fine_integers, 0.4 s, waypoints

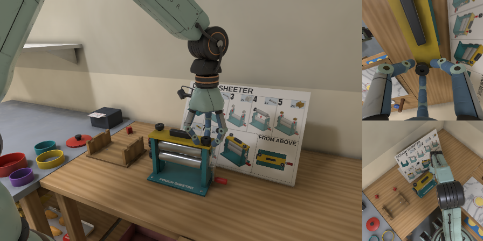R 372 -274 171, -1 -2 -100, 65 -76 1, 38, tips 0 -27 147, 23 14 147, -24 14 147. Base. Camera -133 -422 448, 84 37 -39, 40 -92 -2
37209,-27412,17143,29366,10772,-270,3816,0,-2668,14656,2324,1364,14657,-2390,1382,14702,0,0,0

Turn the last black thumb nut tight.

37212,-27407,17141,21741,22642,-316,3830,0,-2642,14663,2279,1379,14682,-2383,1387,14708,-4,2,0
